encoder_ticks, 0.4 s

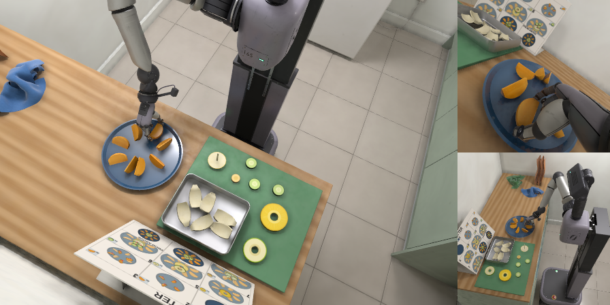R joints 135 58 -5 127 -19 23 -30, 395 -217 30, 0 31 -95, 100 -1 0, 38, tips 13 4 104, 13 71 105, 5 38 54, -9 35 49. Torso joints 828. Base. Camera 800 160 1016, -42 -11 -90, -44 89 10
3579,2712,1988,3491,1827,2309,1709,38,13,4,104,13,71,105,5,38,54,-9,35,49,828,0,0,2048

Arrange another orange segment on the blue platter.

3556,2733,1998,3471,1808,2302,1706,23,13,12,104,13,64,105,5,37,54,-9,35,49,828,0,0,2048
